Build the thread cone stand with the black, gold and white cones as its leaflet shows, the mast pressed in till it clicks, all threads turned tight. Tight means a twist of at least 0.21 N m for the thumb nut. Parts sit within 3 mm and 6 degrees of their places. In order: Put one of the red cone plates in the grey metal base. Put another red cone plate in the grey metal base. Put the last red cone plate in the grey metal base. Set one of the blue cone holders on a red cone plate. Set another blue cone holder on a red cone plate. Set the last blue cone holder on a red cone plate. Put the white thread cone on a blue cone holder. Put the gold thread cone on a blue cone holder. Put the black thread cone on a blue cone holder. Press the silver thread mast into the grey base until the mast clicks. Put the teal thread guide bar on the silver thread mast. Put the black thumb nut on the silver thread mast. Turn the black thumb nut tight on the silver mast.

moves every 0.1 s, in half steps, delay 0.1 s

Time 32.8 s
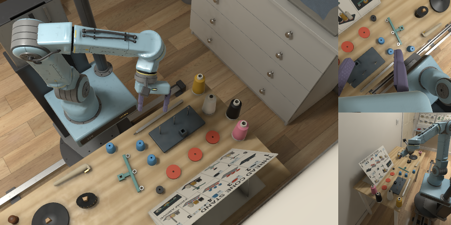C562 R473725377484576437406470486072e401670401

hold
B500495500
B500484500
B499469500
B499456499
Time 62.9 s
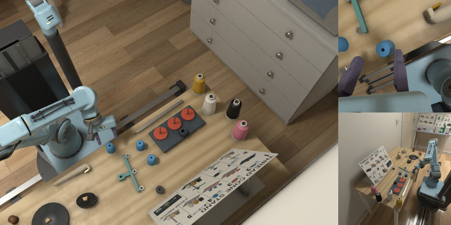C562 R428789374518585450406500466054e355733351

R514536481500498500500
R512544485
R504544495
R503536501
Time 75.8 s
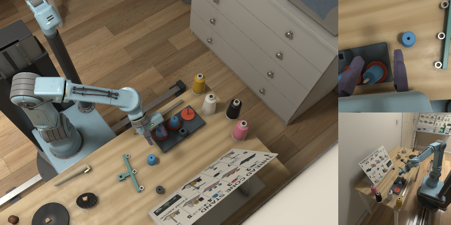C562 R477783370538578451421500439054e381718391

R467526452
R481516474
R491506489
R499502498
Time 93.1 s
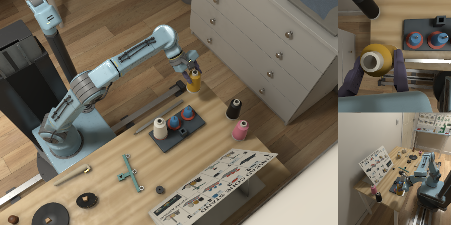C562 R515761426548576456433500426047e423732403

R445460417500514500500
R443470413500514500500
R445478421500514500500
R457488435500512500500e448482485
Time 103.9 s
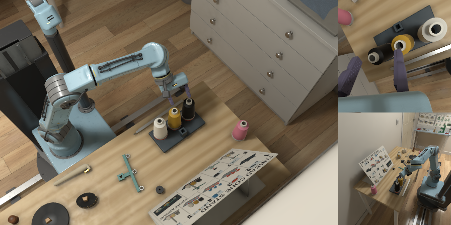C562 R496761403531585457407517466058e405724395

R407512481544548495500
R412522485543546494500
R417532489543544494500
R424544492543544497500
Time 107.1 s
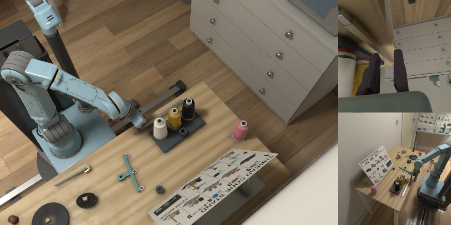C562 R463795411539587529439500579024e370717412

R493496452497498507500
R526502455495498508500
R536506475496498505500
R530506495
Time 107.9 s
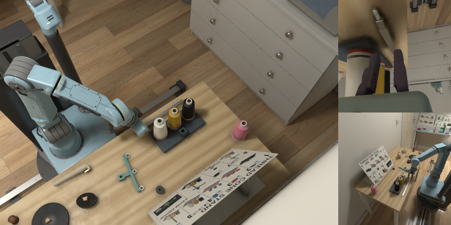C562 R465795401533591526438500578024e375717406

R500518500
R502534499
R502538499
R500534500
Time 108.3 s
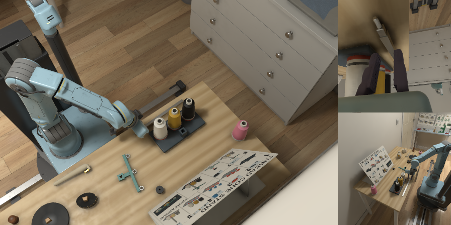C562 R465799400533591526438500578024e377717404

R500526500
R500518500
R500510500
hold
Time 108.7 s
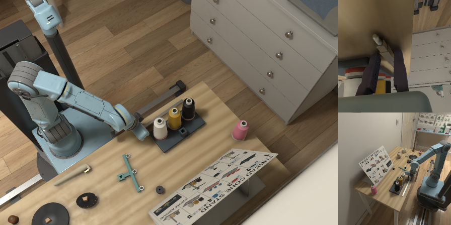C562 R465805400533591526438500578024e379717401

hold
R500498500500500500476
hold
R499500498
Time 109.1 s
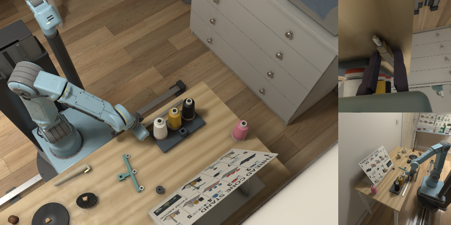C562 R465805400533591526438500578020e379717401

hold
hold
hold
R500498500
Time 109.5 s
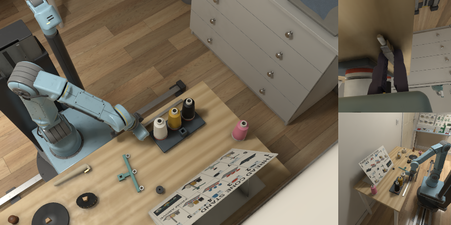C562 R465805400533591526438500578011e379717401

R500480500498498501500
R500456500
R504430500496496500500
R508414497491494501500
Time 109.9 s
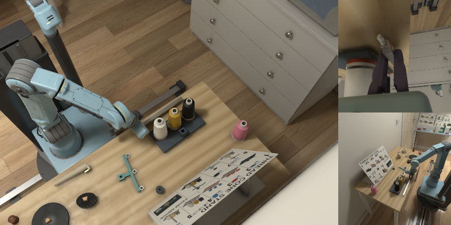C562 R465798400532591525437501577011e377717403

R508420497482488502500
R510432496473482503500
R510440494472480504500
R510442494472478504500
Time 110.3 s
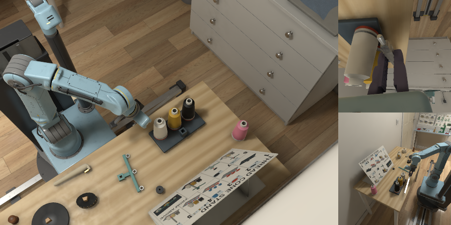C562 R467781399529595514429511569011e374717407

R513442494469478503500
R515444493471480502500
R515444493472478504500
R516444495470478505500
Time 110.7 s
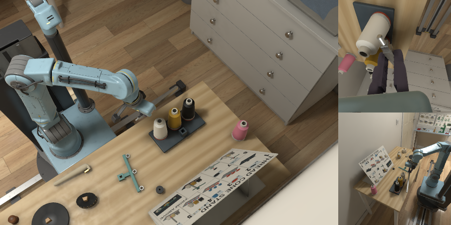C562 R470769398525597496418523553011e375717407

R517444494469478503500
R519444493471478502500
R519444493472480504500
R519444493470480505500
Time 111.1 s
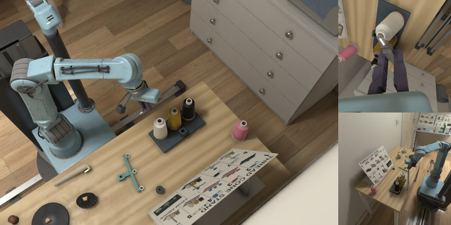C562 R474756396525594478410531532011e379717404

R522442493469478503500
R522442493469478503500e531506478
R522444493470478505500
R525446491472480504500
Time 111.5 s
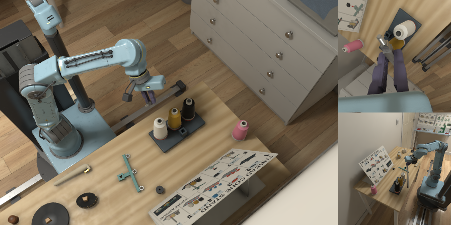C562 R478743395527588460406533509011e386718399

R527446495471478502500
R526446493469478503500
R526444493469480503500
R531446492469480503500
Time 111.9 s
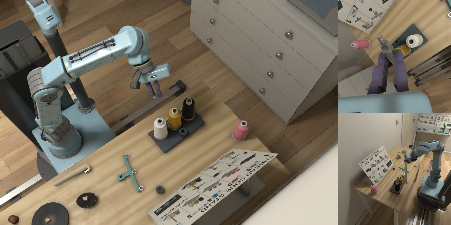C562 R484731393532578446406529485011e394720398

R533448493472478504500
R536448494470478505500
R538450493469478503500
R542456492469478503500
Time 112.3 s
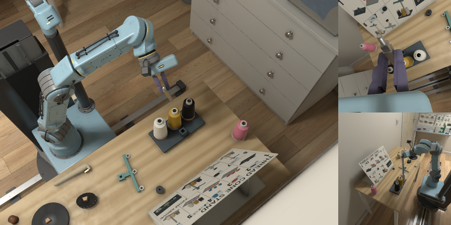C562 R492719392540565435409520464011e401722399

R548470491469478503500
R552490493471478502500
R545518493471480502500
R535548495473482503500
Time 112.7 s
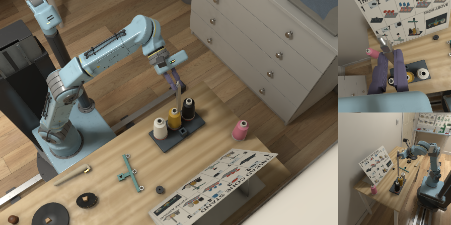C562 R502715390550550429416508446011e408725400

R524576497482486502500
R513588499494492502500e483496477
R506580498498498501500
R502558499498500501500
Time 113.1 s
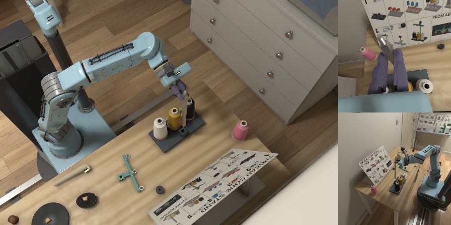C562 R507731389555543428421500439011e404723396

R499528503
hold
hold
hold
R500502500
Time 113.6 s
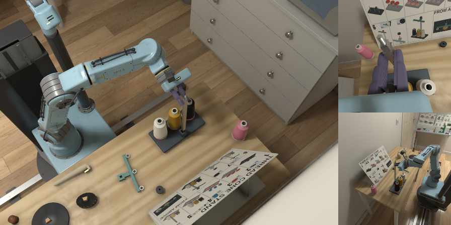C562 R507737389555542428421500439011e404723395

R499506498
R499510498
R500510500
R500510500
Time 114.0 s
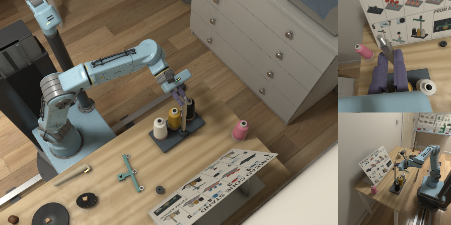C562 R507738389555542428421500439011e403723395

R500512500
R500512500502500499500
R500510500
R500510500
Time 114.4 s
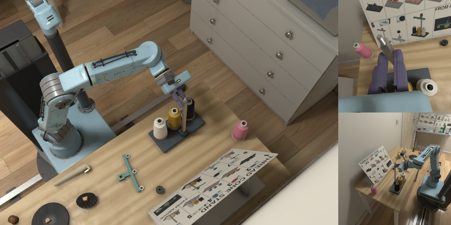C562 R507741389555542428421500439011e403723394

R500510500
R500510500
R500510500
R500510500
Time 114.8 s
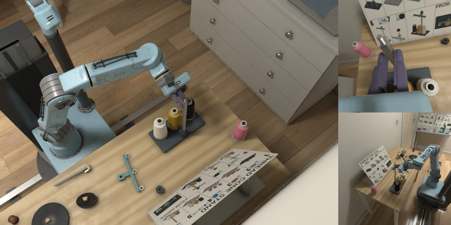C562 R507743389555543429421500439011e403723394

R500512500
R500512500
R500510500
R500510500
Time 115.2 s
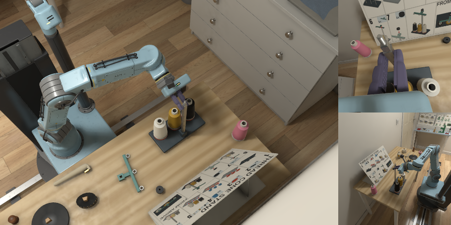C562 R507746389555543429421500439011e403723394

R500510500
R500510500
R500508500
R500506500
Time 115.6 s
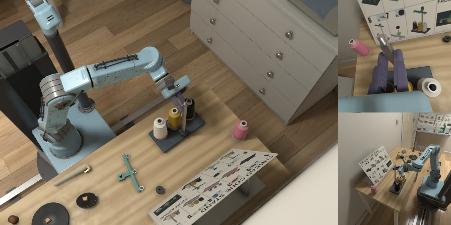C562 R507748389555543429421500439011e403723394

R500506500
R500506500
R502508499
R502510499
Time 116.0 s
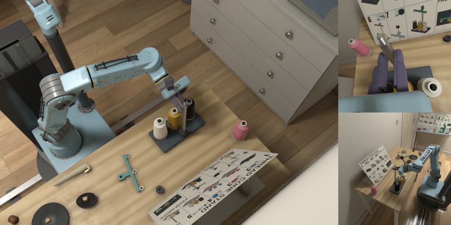C562 R507749389556542428421501439011e403723394

R502514499
R502516499
R503518498
R502500499500500500500
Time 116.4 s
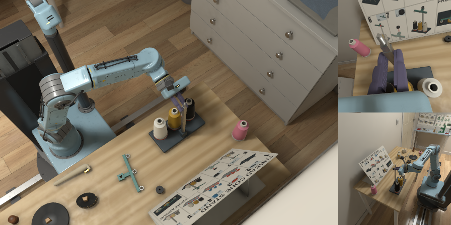C562 R507749390556541428421501439011e403723394

R502500499501500502500
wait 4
R501500497501500502500
R501498497
hold
R501498497501502502500
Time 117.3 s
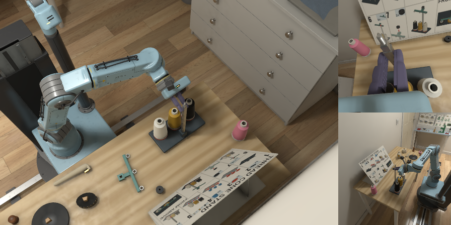C562 R507749389556542428421500439011e403723394

hold
hold
R500500500500500500500
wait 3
R500500500500500500517
hold
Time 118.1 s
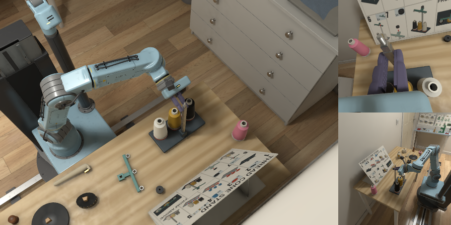C562 R507749390555542428421500439011e404723394

hold
hold
hold
R489496509
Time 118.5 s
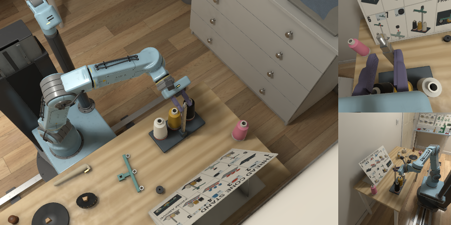C562 R507749389555542428421500439028e404723394

R476492522
R472476527506506498500
R478458518515516498500
R482444505519524497500
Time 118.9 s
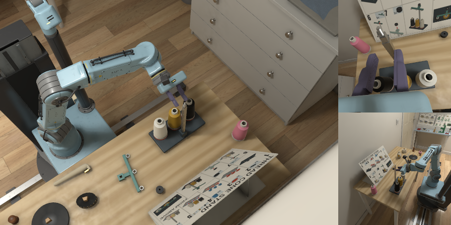C562 R502745394553544428419502442028e401722396

R483440492521528496500
R472446478522530493500
R460462466522530493500
R451486460523528495500
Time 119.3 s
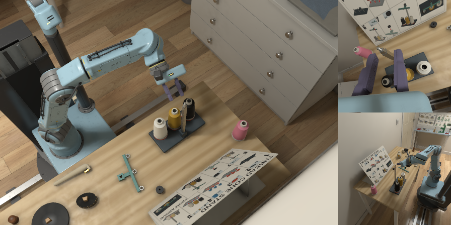C562 R497733391539555426409514462028e403723399

R449512457523528495514
R449530457523530495500
R451538460523530495500
R455542462523530495500
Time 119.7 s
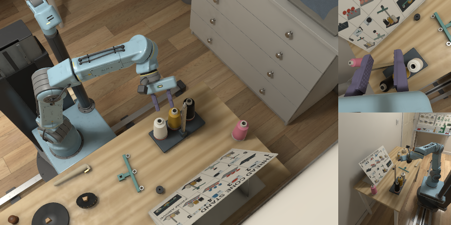C562 R486736381526567430404522486042e396721398

R456546464522528493500
R457550466523528495500
R458550467523530495500
R459552469523530495500
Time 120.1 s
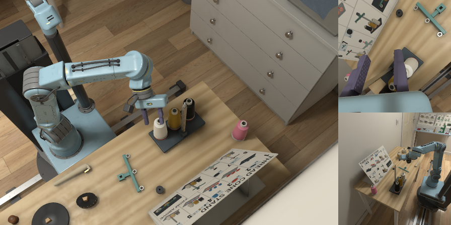C562 R476747373514577438404527511042e389719397

R459552469523528495500
R460552471525528494500
R462556470525530494500
R464554473523530495500
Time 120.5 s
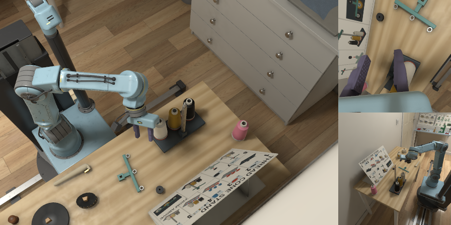C562 R467758366505587451411526537042e384718398

R463556471523530495500
R464554473522528493500
R467554474522528493500
R467556474523528495500
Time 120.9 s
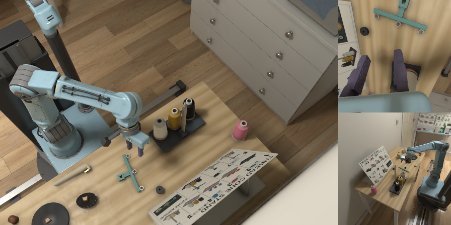C562 R459771360499594466423521560042e381718398

R467556474523528495500
R468554475523528495500
R468556475523528495500
R468554475522528493500
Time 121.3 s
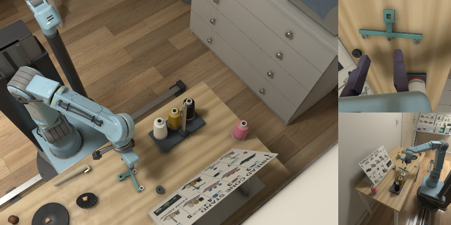C562 R452783355497599484439511578042e380718396

R469552477522528493500
R477544482518522495500
R484532486512516497500
R491516494506508498500
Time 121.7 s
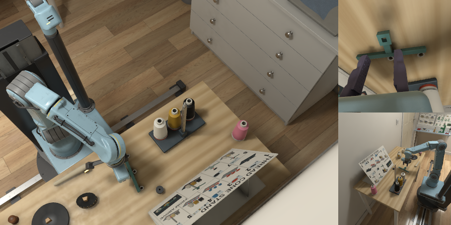C562 R446794350500600499455501589042e380718392

hold
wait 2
R500500500
R499508498
R501524497500502500500e501502483
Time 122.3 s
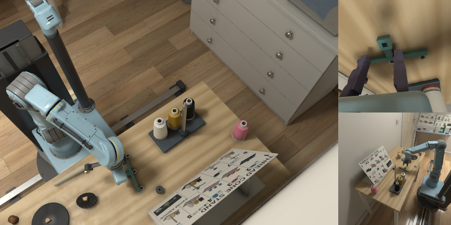C562 R446795349500600500457500590042e381718391

R502536496
R500538496
R502532499
R502524496
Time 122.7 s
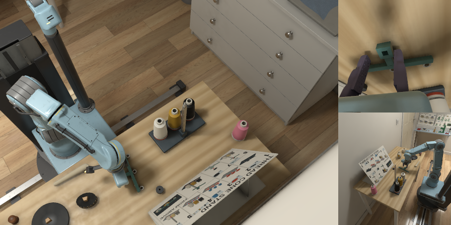C562 R446802349500600500458499591042e381719387

R502516496
R502506496
hold
hold
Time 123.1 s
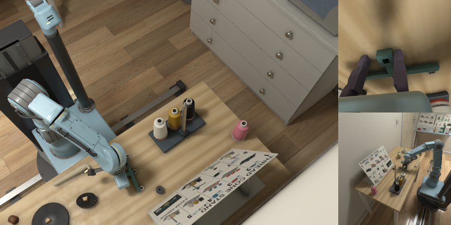C562 R446806348500600500458499591042e383719385

R500500500498500501460
R500500500498500501460
R500500500500500500460
R500500500502500499467
